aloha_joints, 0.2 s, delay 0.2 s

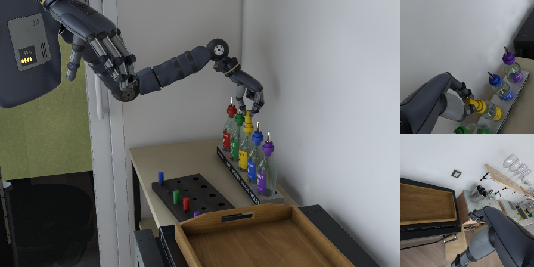R joints -7 133 23 126 101 -51 57, 455 -257 566, 0 0 -100, 100 0 0, 96, tips 15 -12 123, 21 106 124, 4 106 125, -13 107 122, -28 104 102. L joints 10 32 33 86 36 -77 -21, 487 577 239, 2 0 -100, -98 -18 -2, 7, tips 15 -33 125, 23 -54 126, 6 -56 125, -10 -43 56, -22 -42 51. Torso joints 898. Base. Camera 938 -1048 819, -33 87 -36, 93 36 0
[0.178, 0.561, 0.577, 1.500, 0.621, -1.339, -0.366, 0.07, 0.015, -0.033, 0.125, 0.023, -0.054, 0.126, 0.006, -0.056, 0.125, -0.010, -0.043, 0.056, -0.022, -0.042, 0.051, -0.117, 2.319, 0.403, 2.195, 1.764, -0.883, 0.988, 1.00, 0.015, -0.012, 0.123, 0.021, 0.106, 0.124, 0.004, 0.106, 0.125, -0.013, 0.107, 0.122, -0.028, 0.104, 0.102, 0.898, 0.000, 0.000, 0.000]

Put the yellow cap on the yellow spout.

[0.184, 0.557, 0.565, 1.451, 0.618, -1.316, -0.380, 0.00, 0.019, -0.055, 0.117, 0.020, -0.040, 0.120, 0.005, -0.046, 0.120, -0.010, -0.044, 0.055, -0.021, -0.042, 0.051, -0.132, 2.333, 0.414, 2.187, 1.768, -0.879, 0.993, 1.00, 0.015, -0.012, 0.123, 0.021, 0.106, 0.124, 0.004, 0.106, 0.125, -0.013, 0.107, 0.122, -0.028, 0.104, 0.102, 0.898, 0.000, 0.000, 0.000]
